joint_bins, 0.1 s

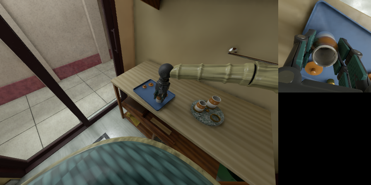R joints 106 10 74 107 102 73 -86, 576 190 72, 0 0 -100, 0 100 0, 45. Torso joints 554. Camera 115 48 603, 56 40 -72, 59 -81 0

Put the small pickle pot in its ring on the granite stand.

131 136 129 132 130 130 124 80 128
